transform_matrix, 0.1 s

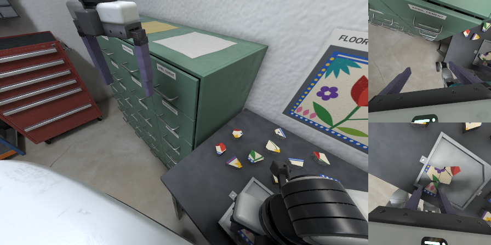R 239 -95 60, 0 0 -100, -4 -100 0, 48. L 374 303 312, 0 0 -100, 0 -100 0, 128. Base. Camera 143 33 500, 63 29 -72, 41 -91 0
right matrix: 0.999 -0.045 -0.001 0.239 -0.045 -0.999 0.002 -0.095 -0.001 -0.002 -1.000 0.060; gripper: 0.048
left matrix: 1.000 0.000 0.000 0.374 0.000 -1.000 0.000 0.303 0.000 0.000 -1.000 0.312; gripper: 0.128
base: 0.000 0.000 0.000

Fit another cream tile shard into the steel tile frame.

right matrix: 0.999 -0.054 -0.001 0.238 -0.054 -0.999 0.002 -0.096 -0.001 -0.002 -1.000 0.059; gripper: 0.038
